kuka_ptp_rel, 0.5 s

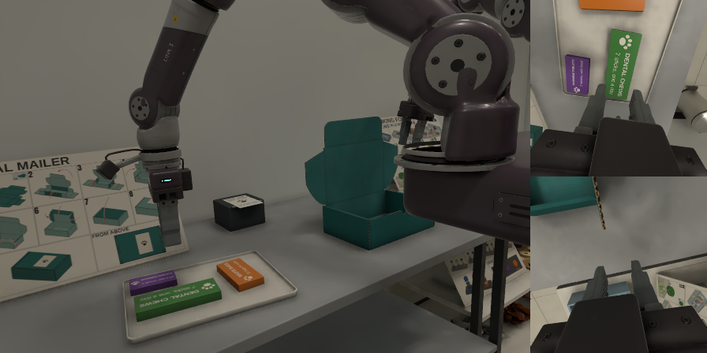R joints 24 44 4 82 15 46 -125, 536 -350 1004, 15 14 -98, 99 1 15, 35. L joints 36 42 12 91 0 35 -135, 419 446 936, 0 0 -100, -99 16 0, 35. Torso joints 755. Base. Camera -197 601 1153, 85 -49 -20, -51 -86 -7

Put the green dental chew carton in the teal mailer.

R: PTP_REL {A1 0.06, A2 -0.03, A3 0.02, A4 0.04, A5 0.05, A6 -0.02, A7 -0.10}
L: PTP_REL {A1 0.68, A2 11.70, A3 3.52, A4 -6.35, A5 -0.08, A6 -8.80, A7 0.20}
L: GRIP(73.9)
